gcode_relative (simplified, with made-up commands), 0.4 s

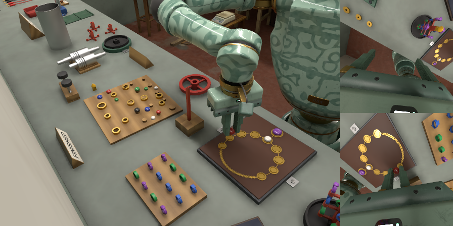R 485 -139 959, 1 -1 -100, 78 -63 1, 17. L 458 242 1087, 0 0 -100, 0 -100 0, 110. Base. Camera 944 49 1450, -58 -47 -66, -57 82 -8

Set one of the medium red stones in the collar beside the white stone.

T1 G91 G1 X-47.8 Y75.5 Z-21.3 A-0.3 B0.1 C-4.5 S10.6
